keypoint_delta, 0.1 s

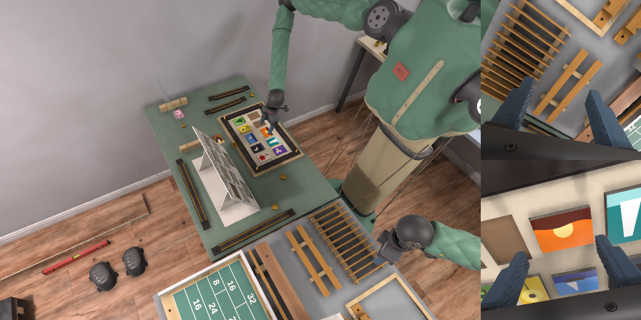R 150 1215 1040, -17 98 -9, 46 0 -89, 74. L 467 934 262, 0 100 0, -65 0 -76, 58. Base. Camera 1267, 0 83 56, 100 -1 0

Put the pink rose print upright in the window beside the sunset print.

R455476513500500500500500500 L500500500 B500500500
